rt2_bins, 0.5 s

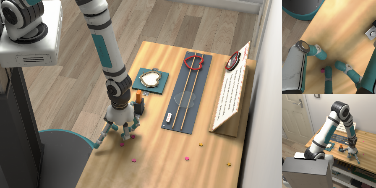R 386 -256 12, -1 1 -100, 84 -55 -1, 28, tips 0 -21 133, 127 -24 116, 12 17 133, -15 18 134, -112 -36 130. Base. Camera 408 -1326 1273, 4 71 -70, 100 -6 -1

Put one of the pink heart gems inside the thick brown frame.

0 139 123 141 125 127 193 213 128 128 128 107 124 156 128 128 128 129 128 128 128 128 128 128 128 128
